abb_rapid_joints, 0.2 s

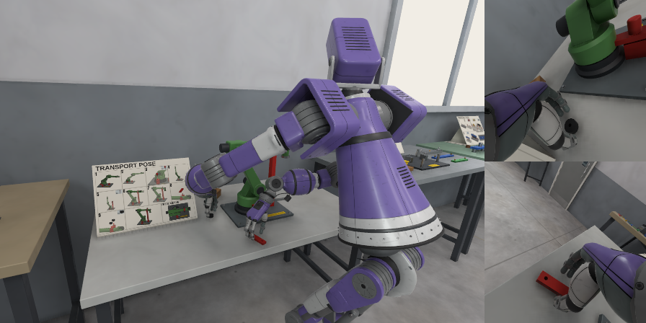R joints 52 9 -71 84 56 -55 -43, 311 150 27, -1 4 -100, -17 98 4, 44, tips 15 17 124, 24 76 125, 7 76 125, -10 40 66. L joints 69 38 -68 52 105 -39 -63, 568 234 34, 2 -3 -100, -63 78 -3, 44, tips 15 -17 124, 24 -76 126, 6 -76 125, -10 -40 66. Torso joints 462. Base. Camera -410 723 614, 79 -54 -29, -55 -83 4
T_ROB_R: MoveAbsJ [51.7,8.8,-71.1,83.8,55.9,-55.2,-42.6], vmax, fine, tool0;
T_ROB_R: g_MoveTo 44.1;
T_ROB_R: Set_thumb [14.8,17.2,124.1];
T_ROB_R: Set_index [24.1,76.3,125.4];
T_ROB_R: Set_middle [6.7,76.2,125.0];
T_ROB_R: Set_ring [-9.9,39.9,65.6];
T_ROB_L: MoveAbsJ [69.2,37.6,-67.8,52.0,104.7,-39.3,-62.5], vmax, fine, tool0;
T_ROB_L: g_MoveTo 43.8;
T_ROB_L: Set_thumb [14.9,-17.5,124.5];
T_ROB_L: Set_index [23.9,-76.3,125.5];
T_ROB_L: Set_middle [6.4,-76.3,125.0];
T_ROB_L: Set_ring [-9.8,-40.1,66.0];
Set_torso [461.8];
Set_base [0.0,0.0,0.0];

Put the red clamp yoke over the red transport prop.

T_ROB_R: MoveAbsJ [51.1,8.2,-71.3,81.1,56.4,-53.5,-44.7], vmax, fine, tool0;
T_ROB_R: g_MoveTo 44.0;
T_ROB_R: Set_thumb [14.5,17.7,124.1];
T_ROB_R: Set_index [24.1,75.5,125.4];
T_ROB_R: Set_ring [-9.9,40.0,65.2];
T_ROB_L: MoveAbsJ [68.1,35.1,-66.2,47.5,105.8,-39.4,-66.6], vmax, fine, tool0;
T_ROB_L: g_MoveTo 44.1;
T_ROB_L: Set_thumb [14.8,-17.4,124.6];
T_ROB_L: Set_index [23.7,-75.6,125.4];
T_ROB_L: Set_middle [6.4,-76.4,125.0];
T_ROB_L: Set_ring [-9.8,-40.4,65.8];
